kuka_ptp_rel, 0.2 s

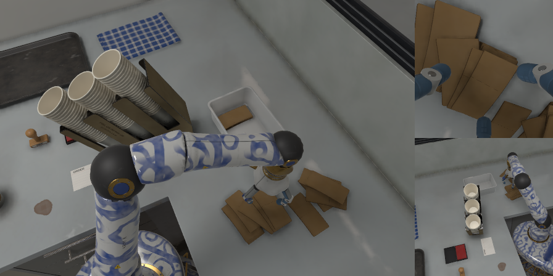R joints -14 29 -66 97 27 73 -16, 417 -246 79, -2 1 -100, 75 -67 -2, 78, tips 0 -47 147, 41 23 146, -40 23 147. Torso joints 461. Base. Camera 114 -208 831, 48 20 -86, 35 -94 -3

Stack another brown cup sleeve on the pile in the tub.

PTP_REL {A1 7.40, A2 5.09, A3 3.77, A4 -3.79, A5 2.10, A6 1.23, A7 -3.54}
GRIP(84.0)
SET_thumb({thumb_x 0.0, thumb_y -1.0, thumb_z 0.0})
SET_middle({middle_x -1.0, middle_y 0.5, middle_z 0.0})
